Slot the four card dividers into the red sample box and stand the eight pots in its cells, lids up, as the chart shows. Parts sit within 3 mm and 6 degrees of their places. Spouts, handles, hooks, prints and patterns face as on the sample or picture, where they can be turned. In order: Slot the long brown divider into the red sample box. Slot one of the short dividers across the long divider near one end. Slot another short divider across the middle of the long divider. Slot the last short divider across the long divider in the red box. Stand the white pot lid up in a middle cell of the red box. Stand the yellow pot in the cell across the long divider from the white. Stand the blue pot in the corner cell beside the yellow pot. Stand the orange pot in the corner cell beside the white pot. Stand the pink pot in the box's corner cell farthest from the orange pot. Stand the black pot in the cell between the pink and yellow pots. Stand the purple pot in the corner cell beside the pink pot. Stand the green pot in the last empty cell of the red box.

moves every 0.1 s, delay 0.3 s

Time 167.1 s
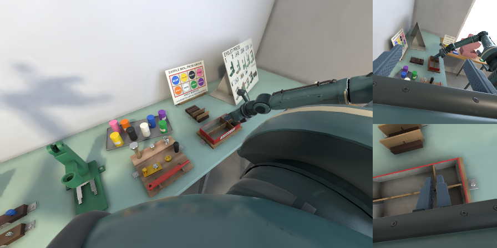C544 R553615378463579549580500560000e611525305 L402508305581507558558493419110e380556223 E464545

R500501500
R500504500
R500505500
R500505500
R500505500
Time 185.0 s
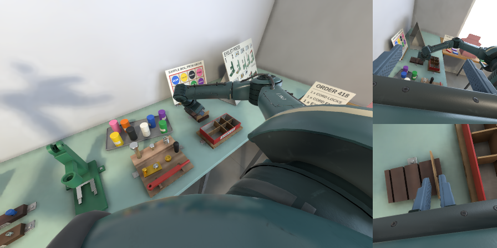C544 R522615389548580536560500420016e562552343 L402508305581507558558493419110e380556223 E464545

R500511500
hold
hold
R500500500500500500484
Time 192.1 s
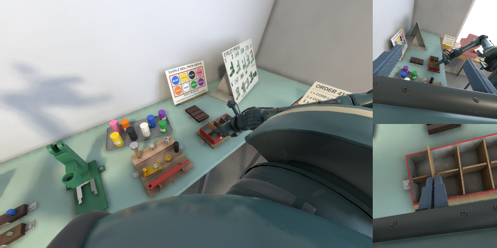C544 R538616357463579549580500560002e614533301 L402508305581507558558493419110e380556224 E464545

R500514500
R500514500
R500514500
R500516500
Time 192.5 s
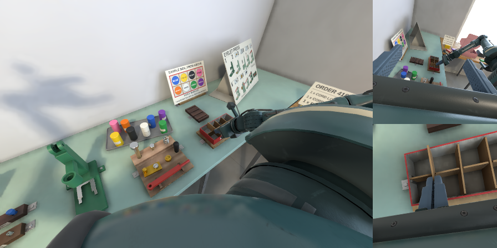C544 R538618358463578550580500560002e614533303 L402508305581507558558493419110e380556224 E464545

R500501502499500500500
R500495501499500499500
R499497500
hold
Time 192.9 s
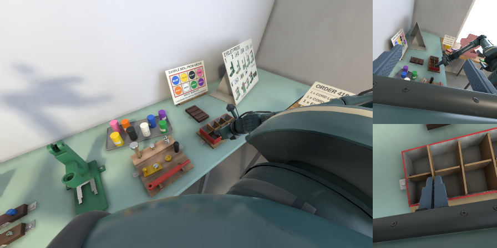C544 R538620357463579550580500560002e613534303 L402508305581507558558493419110e380556223 E464545

hold
hold
R500500500499500500500
R500502500
R500505500
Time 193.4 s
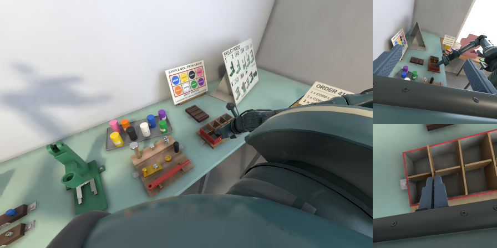C544 R538618357464579549580500560002e614533303 L402508305581507558558493419110e380556223 E464545

R500506500
R500506499
R500507499
R500509500
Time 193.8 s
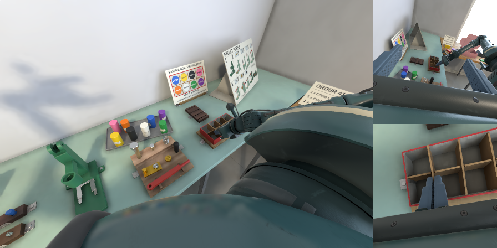C544 R538619357464580548580500560002e613533303 L402508305581507558558493419110e380556223 E464545

R500512500
R500513500
R500514500
R500514500
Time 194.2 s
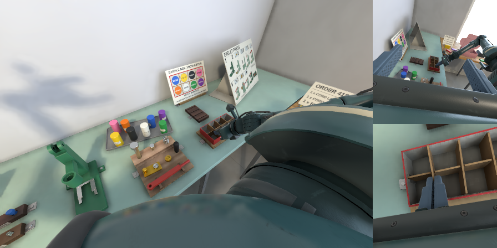C544 R538620358463578550580500560002e613534304 L402508305581507558558493419110e380556224 E464545

R500516500
R500519500
R500520500
R500502502499500500500
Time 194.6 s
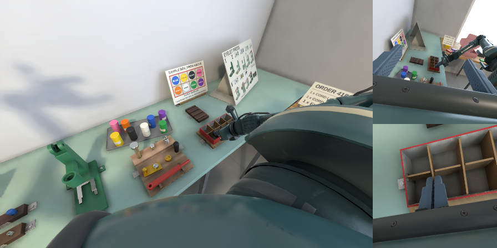C544 R538621358463578550580500560002e613535305 L402508305581507558558493419110e380556224 E464545

R500502501498500500500
hold
hold
hold
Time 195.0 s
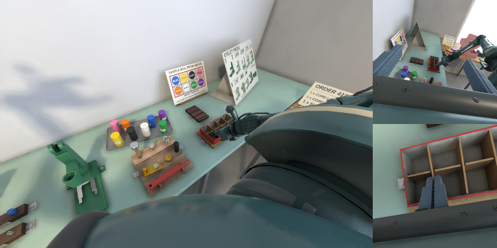C544 R538621357463578550580500560002e613534304 L402508304581507558558493419110e380557224 E464545

hold
R500500500500500500500
hold
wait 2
R500501501500500500514
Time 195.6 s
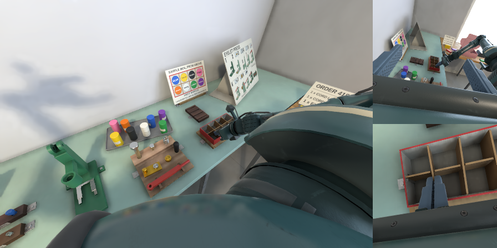C544 R538621357463579549580500560002e613534304 L402508305581507558558493419110e380556223 E464545

hold
hold
hold
R500499500
R500497499
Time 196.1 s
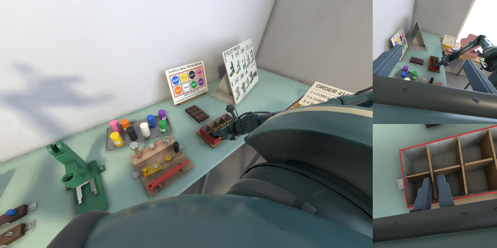C544 R538621357463579549580500560016e613534304 L402508305581507558558493419110e380556223 E464545

R500493499499500500500
R500483499
R500473499499500500500
R500464500
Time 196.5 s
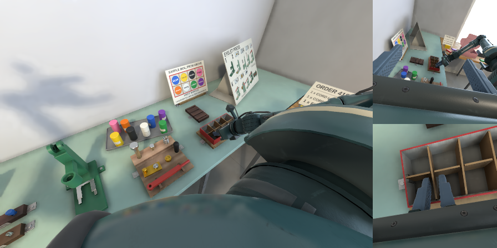C544 R538620357463579549580500560016e613533303 L402508305581507558558493419110e380556223 E464545

R500457500e506486480
R500459500e505490481
R500465500
R500475500
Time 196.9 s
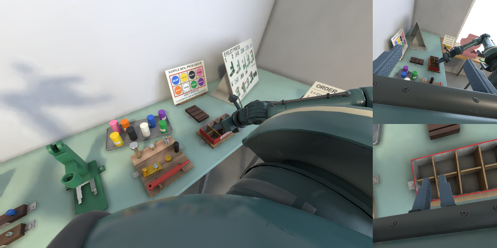C544 R538607357463580548580501560016e615529299 L402508305581507558558493419110e380556223 E464545

R500485500
R500492500
hold
hold
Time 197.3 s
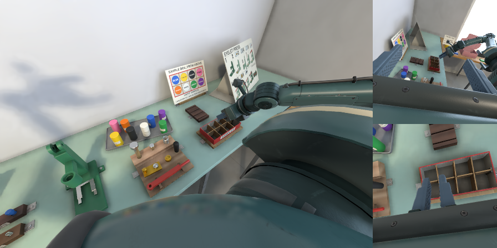C544 R538593357463580548580501560016e617524292 L402507305581507558558493419110e380556223 E464545

L500501500
R500505501e500505501 L500505500e500504500
R500512501e500513501 L500512500e500511500
R500519500e500518501 L500519500e500518499
R500523500e500519502 L500522500e500521499
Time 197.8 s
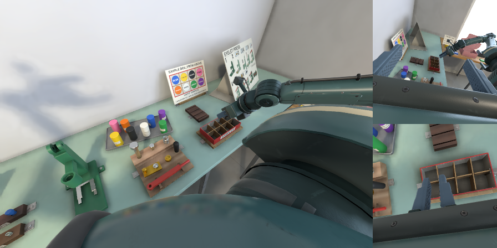C544 R538591357463580548580501560016e617524291 L402508305581507558558493419110e380557223 E464545

R499522500e499519502 L500522500e500521499
R500517500e500519499 L500517500e500518501
R500509499e501515497 L500509500e500511502
L500501500
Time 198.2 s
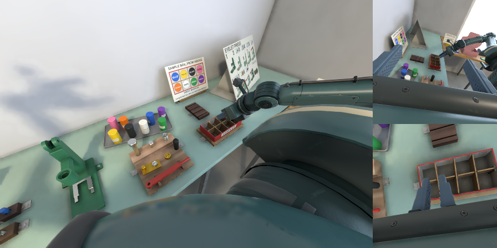C544 R538593357463580548580501560016e617525292 L402509305581507558558493419110e380559223 E464545

hold
hold
hold
R495498501500501500532
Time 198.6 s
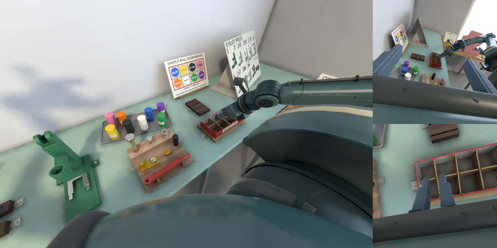C544 R538592357463580548580501560016e617524291 L402508305581507558558493419110e380556223 E464545

R488495501500502500500
R476495501500504500500
R465497502501506500500
R456498503501506500500
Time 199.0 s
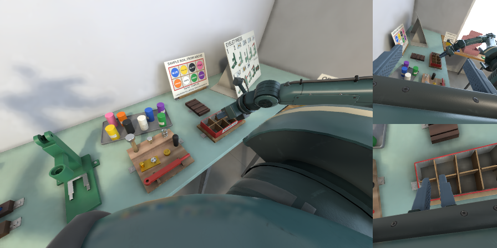C544 R536591357464580548581501559025e616526293 L402508305581507558558493419110e380557223 E464545

R452499503500507500500
R450500503500507500500
R450500503501507500500
R450499502501507501500
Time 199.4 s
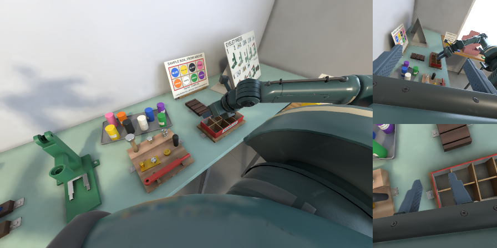C544 R522590358467579551585500553048e611533308 L402508305581507558558493419110e380557223 E464545

R449499502501507501500
R449500502500507500500
R450500501500507500500
R450500501501507500500
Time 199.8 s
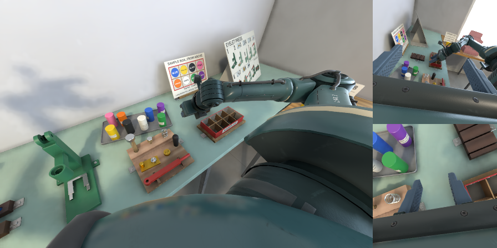C544 R500590359473579555590500543048e590546331 L402508305581507558558493419110e380557223 E464545

R450500502501507500500e439507514
R450500502500506500500
R451500502501506501500
R455504501501506501500
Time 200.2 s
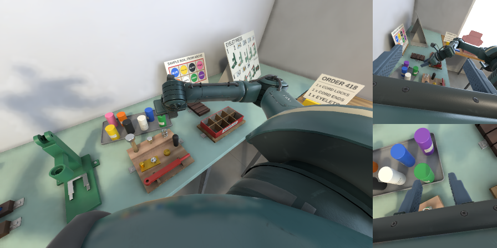C544 R475590360481579559595500531048e555554344 L402508305581507558558493419110e380557223 E464545

R462507501500505500500
R475510501500503500500
R489510500
R497507500
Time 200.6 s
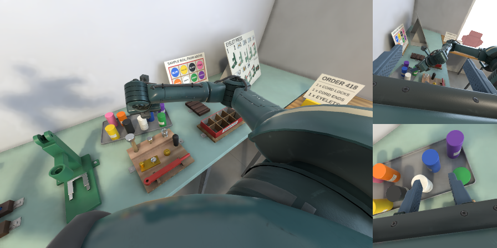C544 R454591361487578561598500522048e532556344 L402508305581507558558493419110e380556223 E464545

hold
hold
R500500500
R500501500
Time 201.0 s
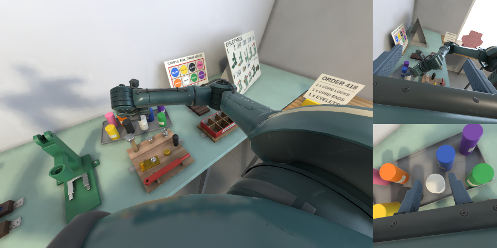C544 R449594361488578561598499520048e529557343 L402508305581507558558493419110e380556223 E464545

R499504501
R498507502500501501500
R498511501
R499514501
R500514500
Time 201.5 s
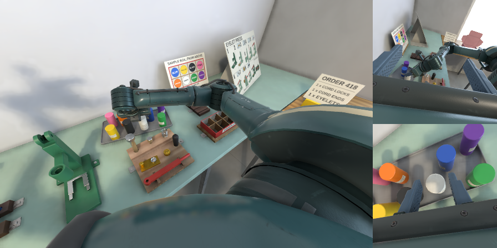C544 R449595362488578561598500520048e529558343 L402508305581507558558493419110e380556223 E464545

R500510500
R500505500
hold
hold
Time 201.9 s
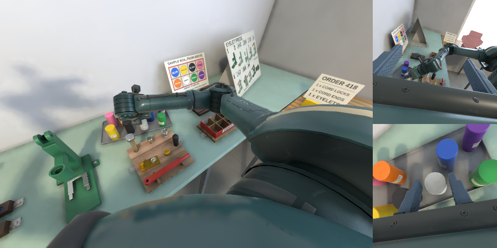C544 R449601362487578561598500519048e529560342 L402508305581507558558493419110e380556223 E464545

R500500500500500500497
R500500500501500500497
R500500500501500500497
hold
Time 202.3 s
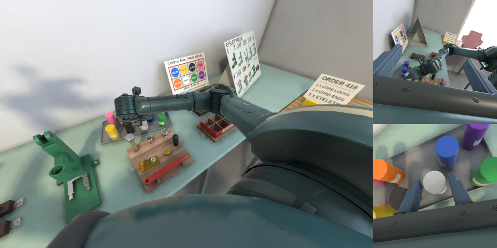C544 R449602362487578561598500520048e529560342 L402508305581507558558493419110e380556223 E464545

R500500500500500500497
hold
R500500500499500500497
hold
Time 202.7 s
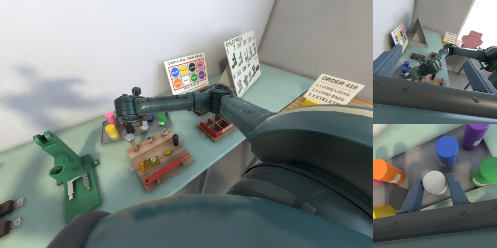C544 R449602362487577562598500520039e529561342 L402508305581507558558493419110e380556223 E464545

R500500500500500500497
hold
R500497500500500500497
R500490500500500500497
R502478500500502500497
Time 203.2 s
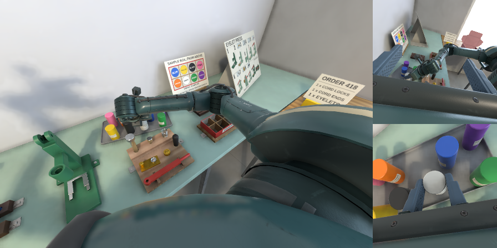C544 R449602362487578562598500520037e529561342 L402508305581507558558493419110e380556223 E464545

R506466500500506500497
R516462500500510500497
R531465499500512500497
R544475500500512500497e526479508
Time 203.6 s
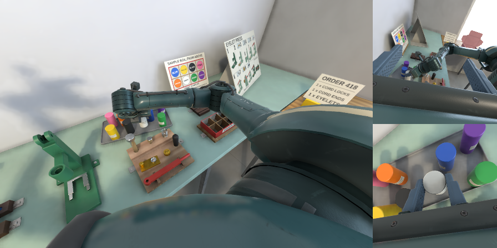C544 R450595362489578562599500517037e529558342 L402508305581507558558493419110e380556223 E464545

R552488500500511500497e539470509
R555497499500511500500e544470506
R557501499500511499497e544476501
R557502499499510499497e546485497
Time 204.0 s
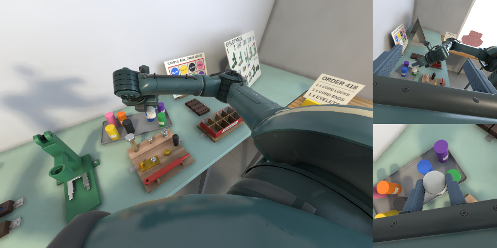C544 R468581362500577563600501498037e539547346 L402508305581507558558493419110e380556223 E464545

R557501498499510500497
R556501498500510500497
R556500499500511499497
R556501499499511499500
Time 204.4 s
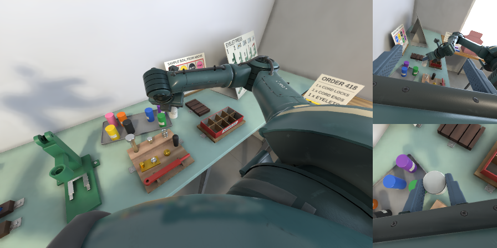C544 R493581361510578562599501483037e560540345 L402508305581507558558493419110e380556223 E464545

R555501498500510500497
R555500498500510500500
R556500499500510500500
R551504499500509499497
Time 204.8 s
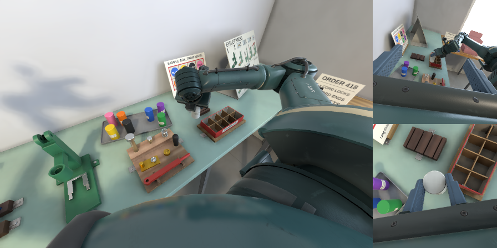C544 R514581360519578560595501469037e575540340 L402508305581507558558493419110e380556223 E464545

R544510499500508499500
R532514499500506500500
R516515499500503500500
R506511500
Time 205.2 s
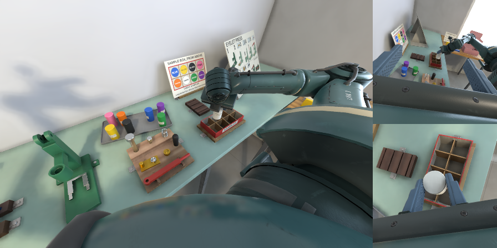C544 R538582360528577557590500456037e596539327 L402508305581507558558493419110e380556224 E464545

R501505500
R500501500500500500497
R500500500500500500497
hold
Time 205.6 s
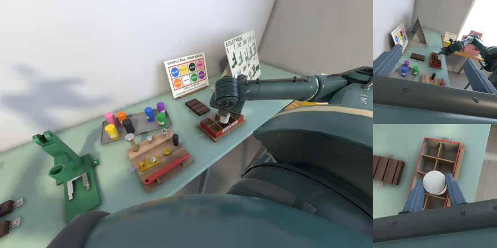C544 R545588360530577556588500452037e602538320 L402508305581507558558493419110e380556223 E464545

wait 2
R500504500
R500509501
R500515501
R500520500
R500521500
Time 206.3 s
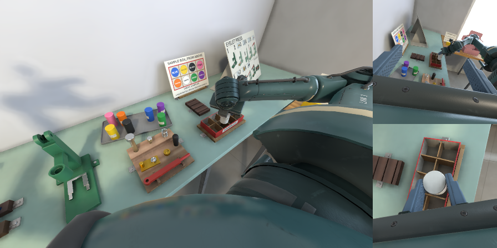C544 R545589360530578556588500452037e602539320 L402508305581507558558493419110e380556224 E464545

R500519500
R500515500500500500497
R500510500500500500497
R500504500500500500497
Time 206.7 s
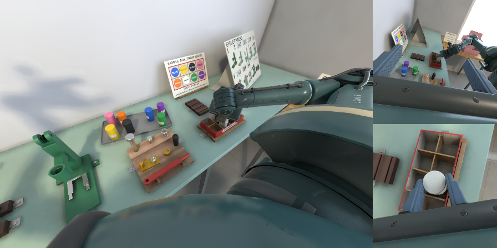C544 R545598360530577556588500452037e601540321 L402508305581507558558493419110e380556223 E464545

R500501500
hold
hold
hold
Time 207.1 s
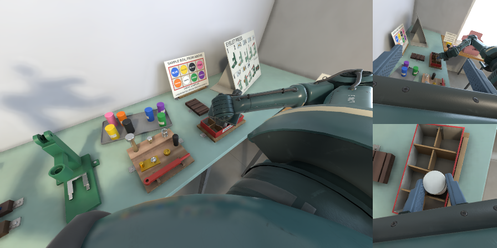C544 R545601360530577556588500452037e601541322 L402508305581507558558493419110e380556224 E464545

hold
R500501500499500500510
R500501500499500500507
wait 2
R500496500
R500490500
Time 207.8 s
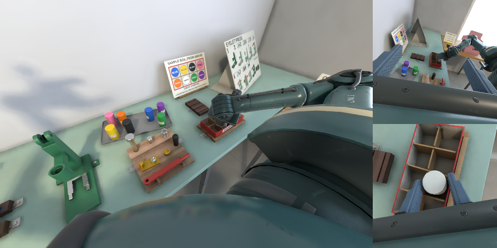C544 R545601360530578555588500452044e600541322 L402508305581507558558493419110e380556223 E464545

R497481500501497500504
R493470500501491500500
R480472499501487500500
R461483497501484500500
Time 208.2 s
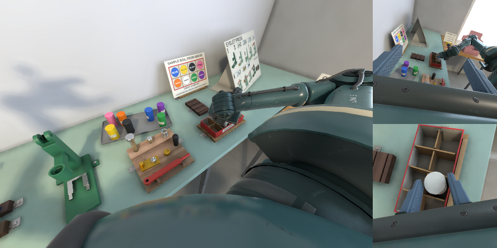C544 R545598360530578556588500453044e601540321 L402508305581507558558493419110e380556223 E464545

R448494496501483500500
R444499495502483501500
R444500495502483501500e462506528
R443500495501483500500e460504527
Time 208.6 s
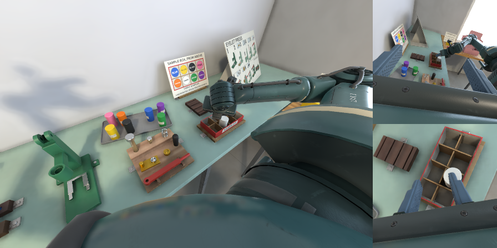C544 R532589359517577562596501472048e599540323 L402508305581507558558493419110e380556224 E464545

R443499495501483500500e459505523
R443500494501483500500e459504520
R443499494502483501500e460504516
R444499494502483501500
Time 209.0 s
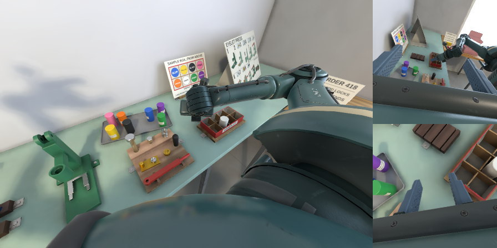C544 R504589356498575566600501501048e577544339 L402508305581507558558493419110e380556223 E464545

R445500493501483501500
R444500493501483500500
R444499494501483500500
R445500493501483501500
